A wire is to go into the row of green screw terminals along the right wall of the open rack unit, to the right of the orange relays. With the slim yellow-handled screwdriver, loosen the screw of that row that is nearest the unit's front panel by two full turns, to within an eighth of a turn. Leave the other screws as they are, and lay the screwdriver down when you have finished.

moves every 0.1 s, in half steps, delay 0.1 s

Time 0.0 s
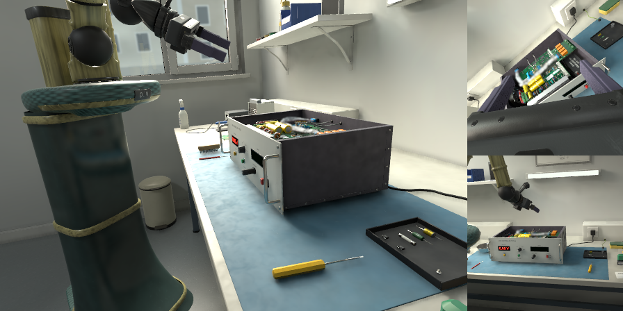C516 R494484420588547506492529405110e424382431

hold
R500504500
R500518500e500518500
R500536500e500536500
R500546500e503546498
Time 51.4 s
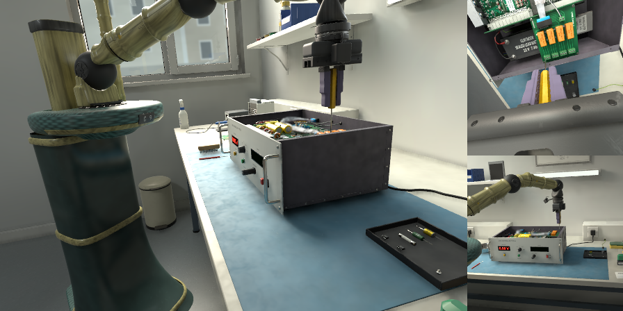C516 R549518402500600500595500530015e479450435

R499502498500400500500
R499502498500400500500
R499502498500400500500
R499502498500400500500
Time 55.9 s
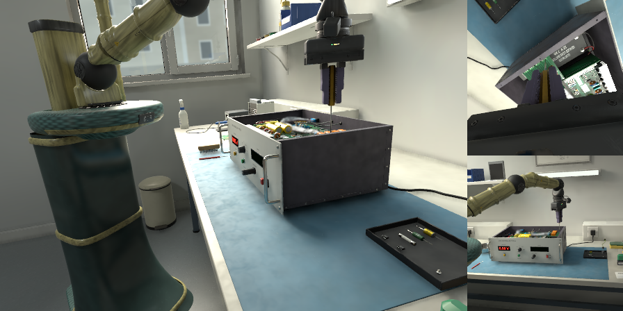C516 R550517401500600500402500522015e475450426

R498498501500606500500
R498498501500606500500
R498498501500606500500
R498498501500606500500
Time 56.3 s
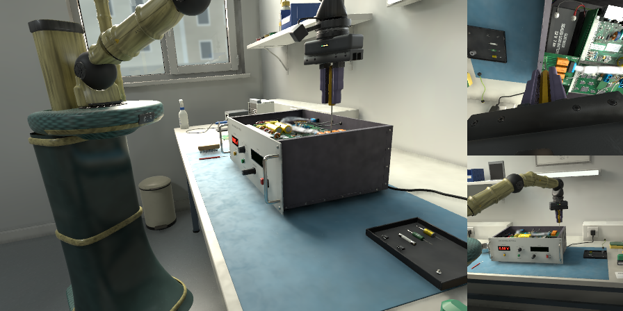C516 R549517401500600499449500586015e476449428

R500500503502606499500
R500500503503606500500
R498500501501602502500
R501500502500582500500
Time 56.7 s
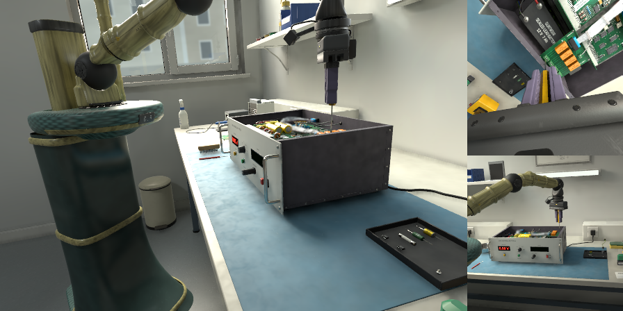C516 R549517401500600500518500598015e477449431

R501498502500560500500
R498498501500532500500
R500500500500510500500
hold
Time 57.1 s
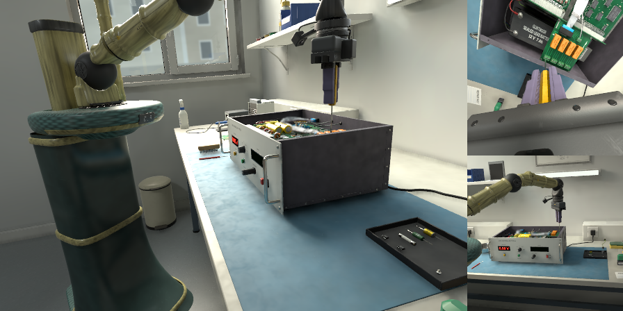C516 R549517402500600500561500580015e478448432

hold
R497502500500490500500
R496504501500482500500
R498504501500486500500
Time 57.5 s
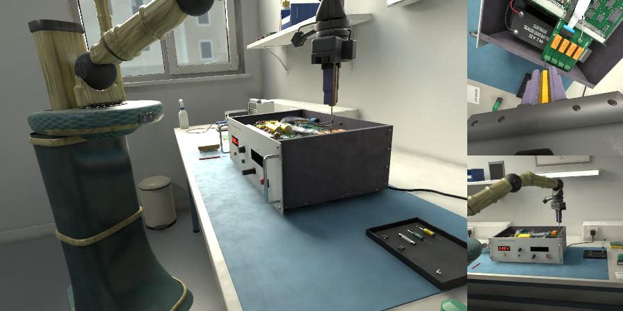C516 R549517401500600500557500582015e478449432

R500504500
R500504500
hold
R500502500
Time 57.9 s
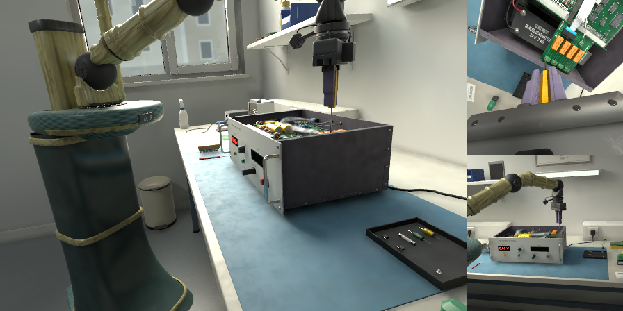C516 R549518401500600500553500585015e478449432

R500500500
hold
hold
R498502501
R500502500500498500500
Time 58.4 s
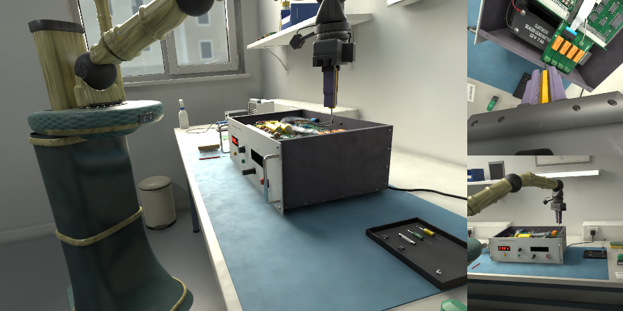C516 R549518401500600500553500585015e478449432

R500504500500480500500
R500504500500458500500
R499504498500434500500
R499504498500416500500
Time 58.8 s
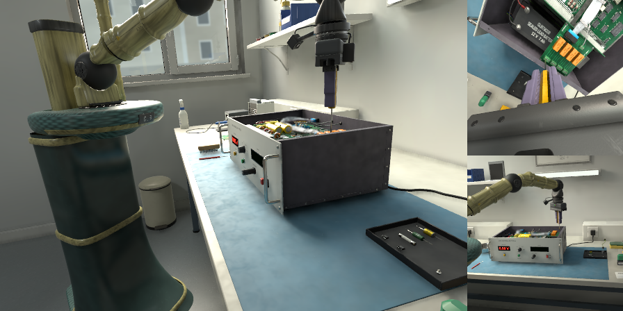C516 R549518401500600500539500592015e477449432

R500504497500408500500
R500504497500404500500
R502504499500404500500
R502504499500404500500
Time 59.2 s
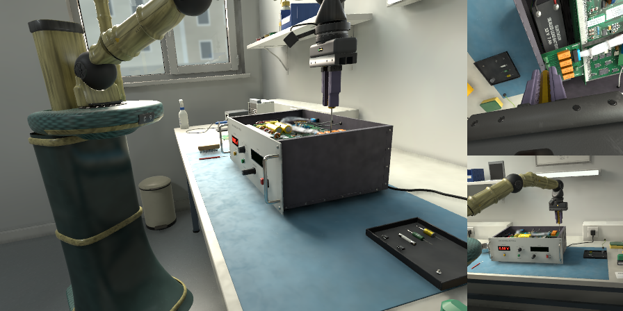C516 R549518401500600500474500596015e477449429

R502504499500404500500
R502504499500404500500
R502504499500404500500
R502504499500406500500
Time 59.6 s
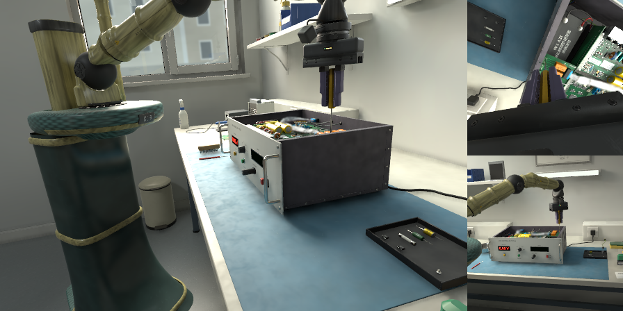C516 R549518401500600500416500555015e476450427

R502504499500406500500
R502504499502404499500
R502504499502404499500
R501504502499404498500
